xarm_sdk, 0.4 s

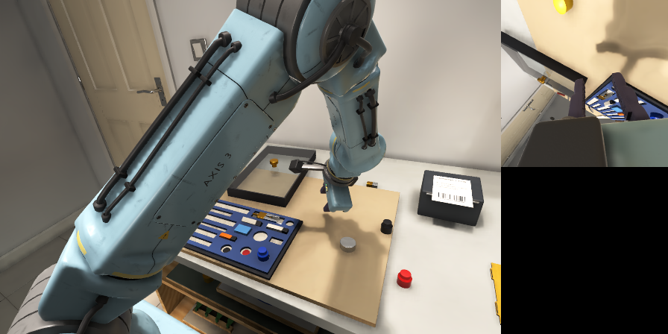R 578 -122 95, 33 41 -85, -76 -41 -50, 37. Base. Camera 16 -303 499, 72 50 -48, 51 -85 -12
arm.set_servo_cartesian([578.4, -121.9, 94.7, -149.5, 10.2, -55.4])
arm.set_gripper_position(441)
base.move(0.0, 0.0, 0.0)

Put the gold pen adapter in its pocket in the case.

arm.set_servo_cartesian([689.9, -159.1, 87.0, -164.7, -11.2, -23.6])
